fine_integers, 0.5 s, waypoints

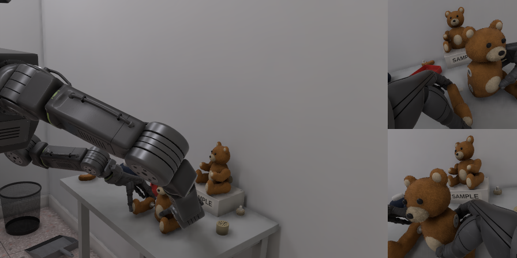R 454 -272 45, 2 82 -57, 100 -2 0, 58, tips 14 4 104, 18 74 106, 4 74 105, -10 72 102, -22 69 93. L 429 -168 40, 6 -48 -87, -100 -1 -7, 80, tips 13 6 105, 17 -87 105, 3 -86 106, -10 -80 102, -23 -79 90. Base. Camera -274 -940 562, 75 61 -25, 65 -76 6
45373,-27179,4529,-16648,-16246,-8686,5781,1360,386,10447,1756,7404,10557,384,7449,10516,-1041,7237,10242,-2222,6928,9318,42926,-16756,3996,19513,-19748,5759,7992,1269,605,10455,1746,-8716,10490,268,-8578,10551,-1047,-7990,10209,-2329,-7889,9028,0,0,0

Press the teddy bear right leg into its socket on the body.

45338,-26999,4351,-16657,-16257,-8653,4167,1214,1695,10355,1767,7124,10563,311,7163,10493,-1041,7091,10238,-2260,7426,9199,42939,-16761,3990,19512,-19748,5761,6488,1445,-3773,10368,1517,-5578,10769,480,-6663,10505,-1050,-7973,10210,-2364,-7987,8934,0,-1,2
